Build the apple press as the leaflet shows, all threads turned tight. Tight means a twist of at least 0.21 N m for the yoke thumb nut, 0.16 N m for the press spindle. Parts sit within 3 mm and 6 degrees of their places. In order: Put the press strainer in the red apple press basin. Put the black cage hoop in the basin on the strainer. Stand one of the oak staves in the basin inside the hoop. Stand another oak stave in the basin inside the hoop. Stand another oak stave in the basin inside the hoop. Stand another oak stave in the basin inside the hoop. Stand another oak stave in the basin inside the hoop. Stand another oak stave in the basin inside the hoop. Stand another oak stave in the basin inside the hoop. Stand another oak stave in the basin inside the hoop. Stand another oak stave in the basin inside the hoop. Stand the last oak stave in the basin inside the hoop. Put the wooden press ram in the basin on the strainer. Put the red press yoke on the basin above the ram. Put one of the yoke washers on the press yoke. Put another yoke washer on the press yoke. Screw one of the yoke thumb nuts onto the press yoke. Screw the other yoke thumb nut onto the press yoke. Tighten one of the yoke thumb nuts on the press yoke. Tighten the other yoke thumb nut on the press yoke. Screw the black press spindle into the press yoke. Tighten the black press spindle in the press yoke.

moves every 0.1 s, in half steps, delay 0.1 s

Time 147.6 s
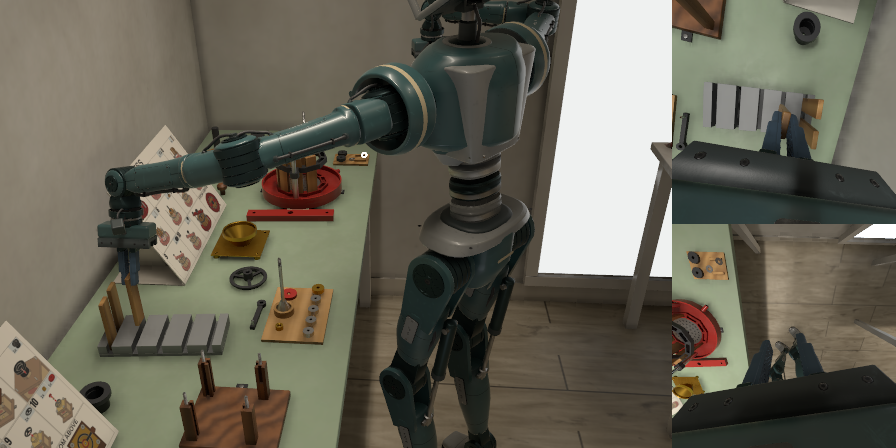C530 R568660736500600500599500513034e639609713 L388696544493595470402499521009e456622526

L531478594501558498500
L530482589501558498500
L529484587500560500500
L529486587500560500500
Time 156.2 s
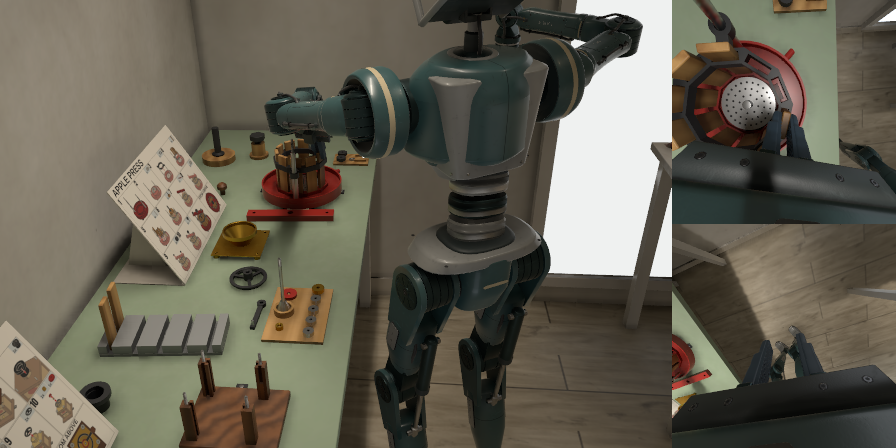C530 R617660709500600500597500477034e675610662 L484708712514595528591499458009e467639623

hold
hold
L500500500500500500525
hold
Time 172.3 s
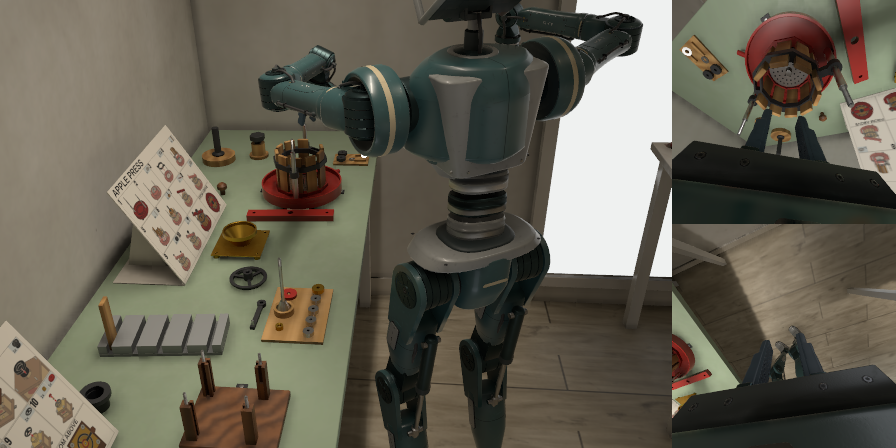C530 R617660709500600500597500477034e675609662 L474678709474593527430501429034e465624624

L454486422492436491500
L456492424494436492500
L458496425497436491500
L459500427497436489500
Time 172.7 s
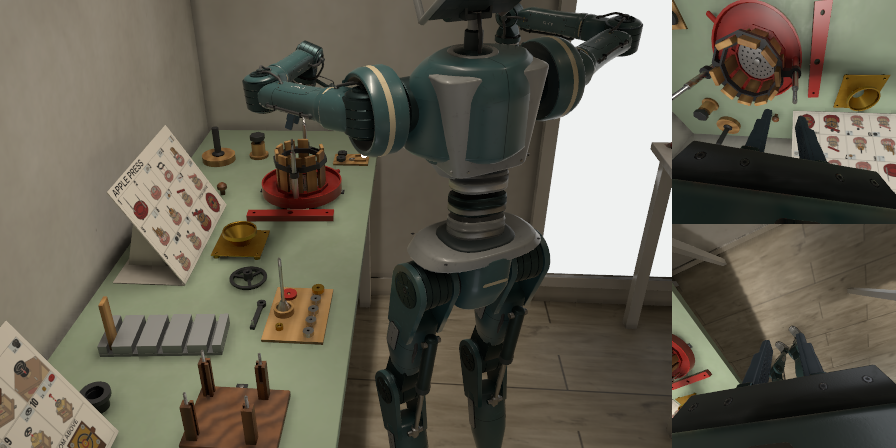C530 R617660709500600500597500477034e675609662 L463674691472596508476501403034e455622615

L461502428497438489500
L462504430499438489500
L462506430501436490500
L462506430501436490500
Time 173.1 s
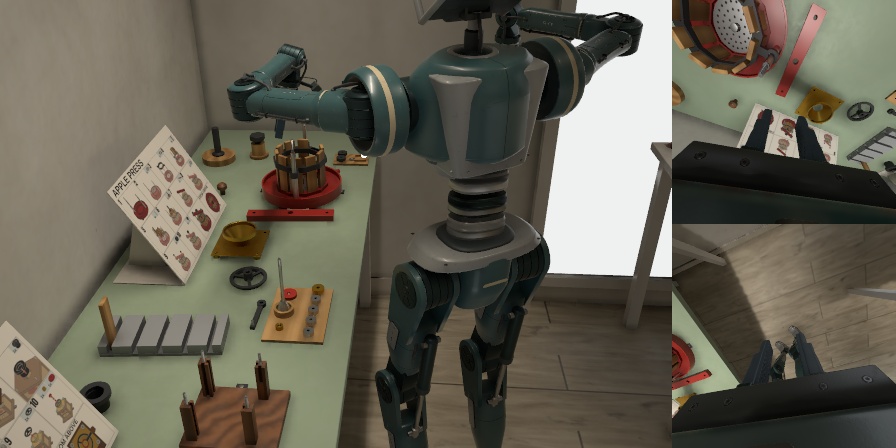C530 R617660709500600500597500477034e675609662 L456675678478598497516501401034e449623608

L462510432503438490500
L462510432505438491500
L462512432504438493500
L462512432506438493500
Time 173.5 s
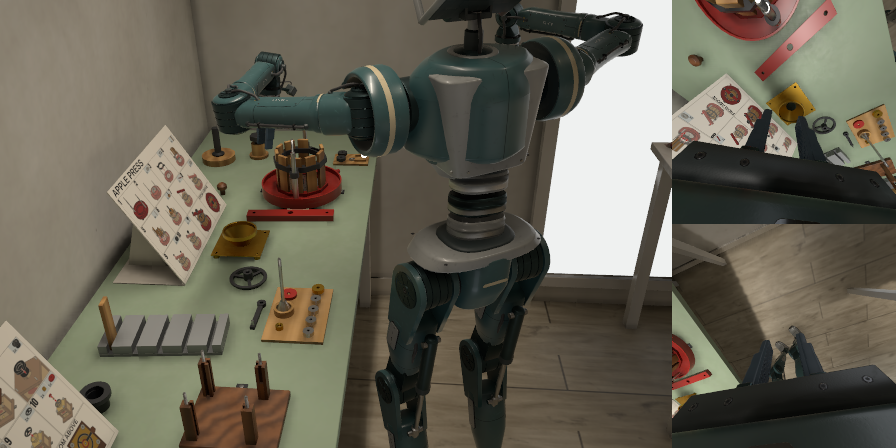C530 R617660709500600500597500477034e675609662 L447677663488599492559501419034e443625595

L460516430507436492500
L458518429508436494500
L457524429508438494500
L455530426509438497500
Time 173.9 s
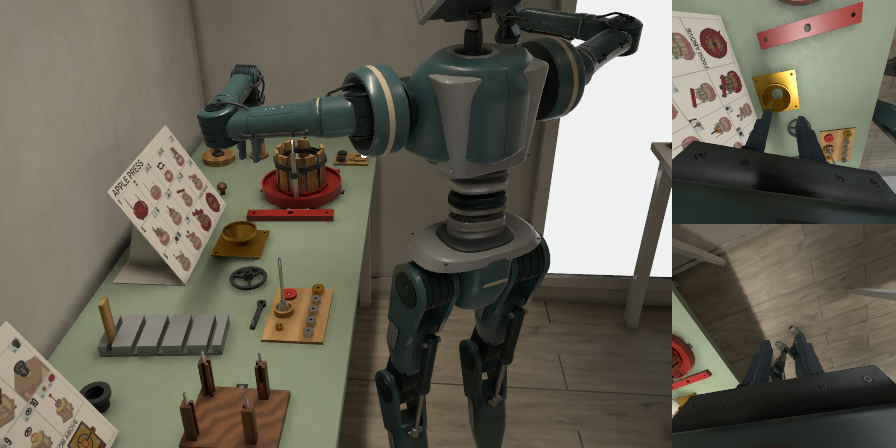C530 R617660709500600500597500477034e675609662 L437681646497600494592500460034e437626574

L455540426509440497500
L459552434509444498500
L465560448506452500500
L480556469504464499500
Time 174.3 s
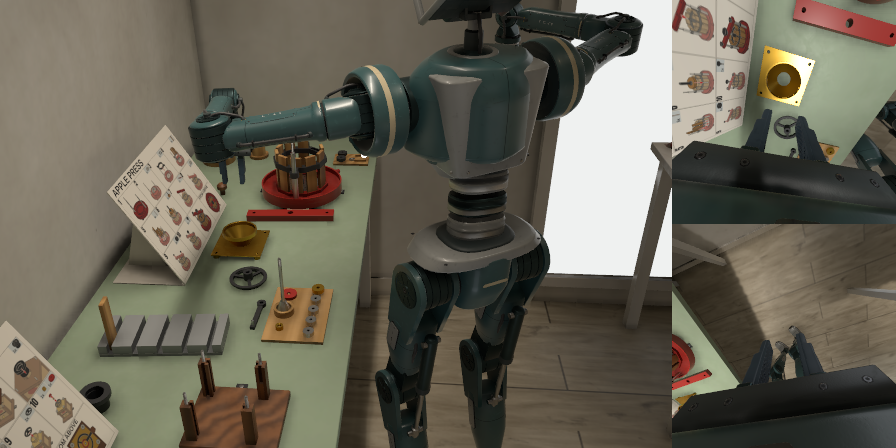C530 R617660709500600500597500477034e675609662 L429690633500600499600500497034e436626560

L485540479504472499500
L477518466506470502500
L466502446506462502500
L457494433508452502500
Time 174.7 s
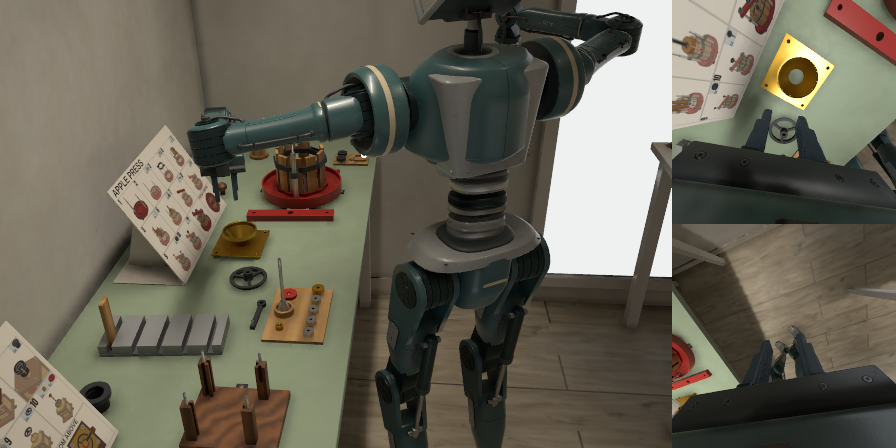C530 R617660709500600500597500477034e675609662 L424697624499600504597500525034e437624550

L455492428508444502500
L454492430509442505500
L457494435509440505500
L458494439507440506500
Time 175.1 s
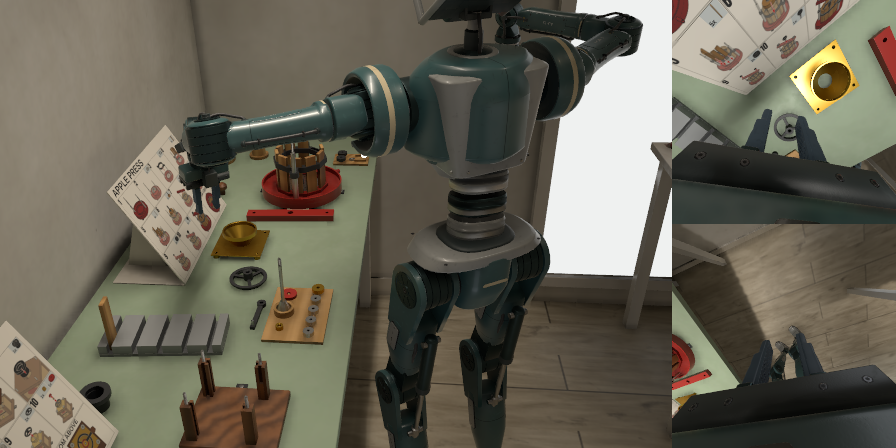C530 R617660709500600500597500477034e675609662 L415695611494599508581500559034e440619540

L459494440507440506500
L461494442506440508500
L461494442504440507500
L463494443503440509500
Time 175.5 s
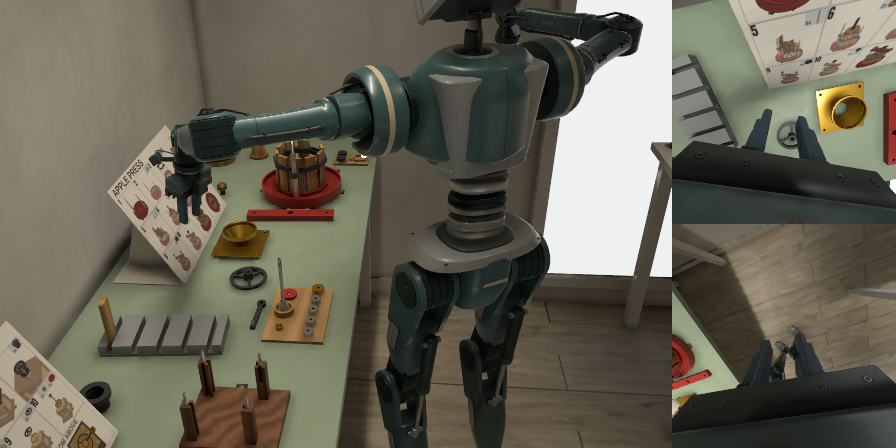C530 R617660709500600500597500477034e675609662 L406694598485599508547500588034e444613531

L463494443502440509500
L465496444502440509500
L463496441501438511500e508496486
L463496441499438510500
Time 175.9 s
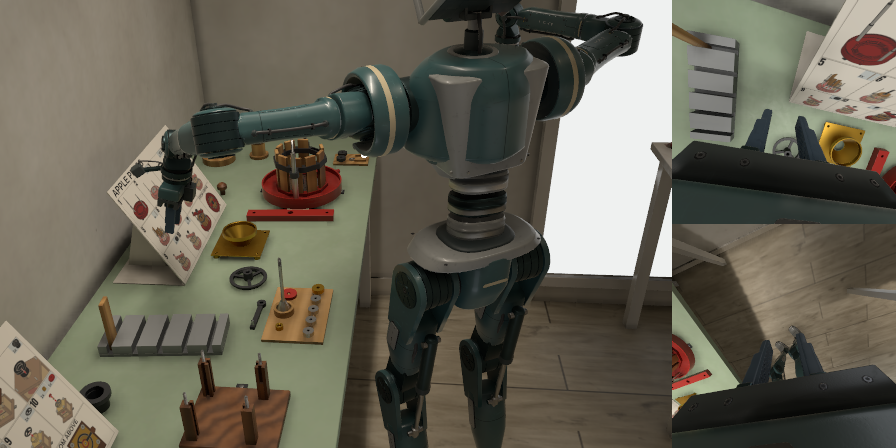C530 R617660709500600500597500477034e675609662 L398693586477597501504500600034e446609527

L469494451500448508500
L483498472499472504500
hold
hold
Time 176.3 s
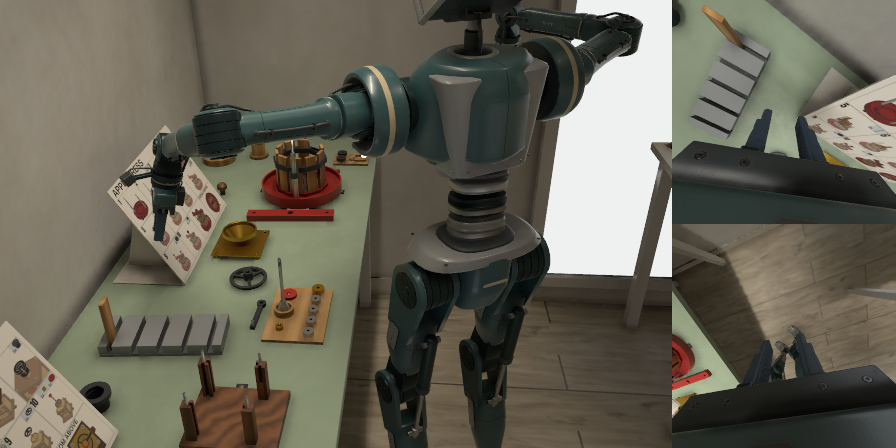C530 R617660709500600500597500477034e675609662 L393692578473596493474500597034e447608525

hold
hold
L501500502
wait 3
L487498475499476504500
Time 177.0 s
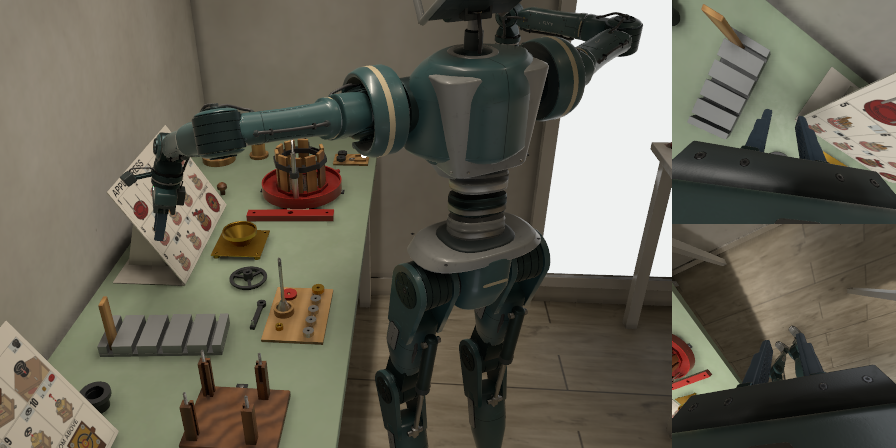C530 R617660709500600500597500477034e675609662 L393692578473596493475500597034e447608525

L471496450498450508500
L464496437495440509500
L464496437495440509500
L464496437494438507500
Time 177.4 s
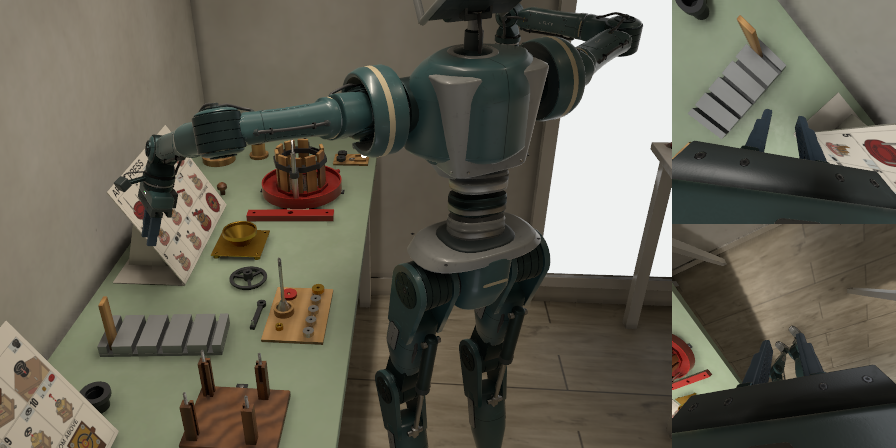C530 R617660709500600500597500477034e675609662 L388692568472594481443500582034e447608526

L465496435492438506500
L466498433492440506500
L465498429492440506500
L462500426491440503500
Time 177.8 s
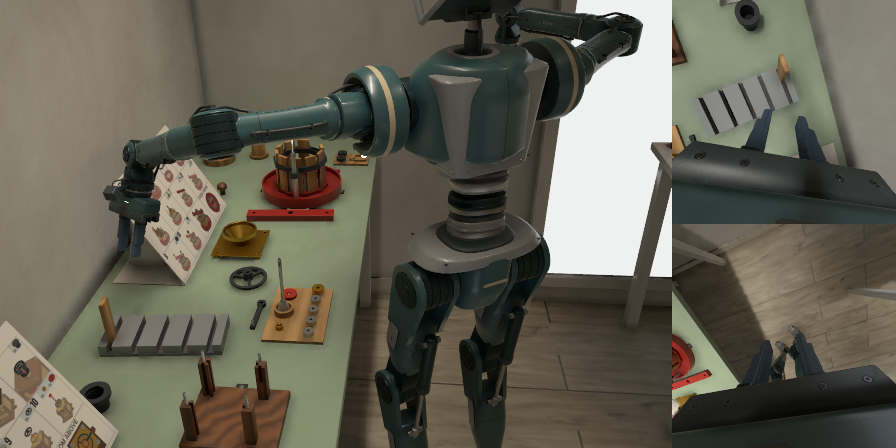C530 R617660709500600500597500477034e675609662 L381691555479592467416500554034e445610528

L460506423491442503500
L462520430491448502500
L468532440493456502500
L481542465496474501500
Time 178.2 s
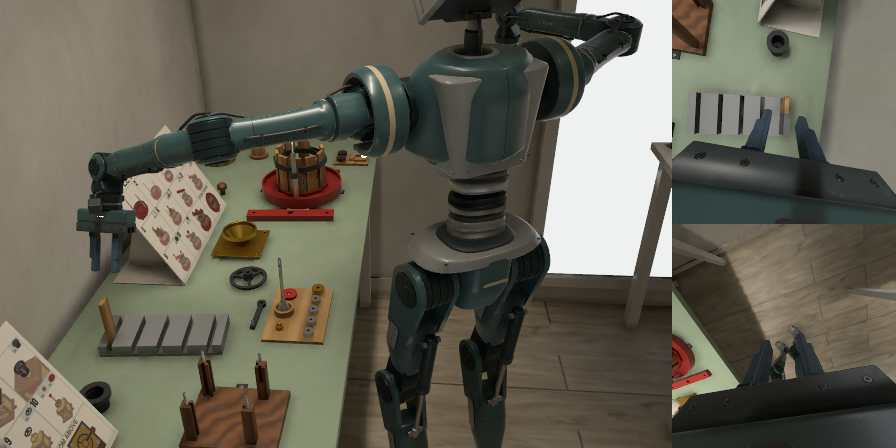C530 R617660709500600500597500477034e675609662 L373693540494589455401500514034e441617536

L494542486
L499526498
hold
hold
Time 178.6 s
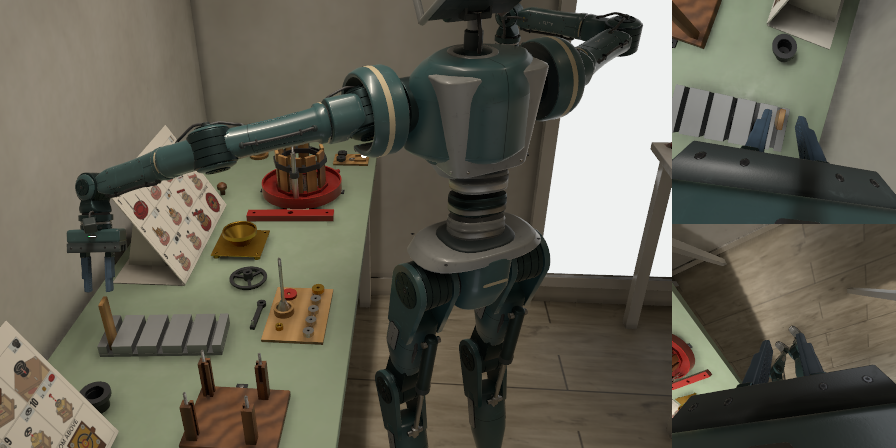C530 R617660709500600500597500477034e675609662 L371700535499588453400500502034e439624544

hold
hold
L502518501
L502538501
L502544501498502499500
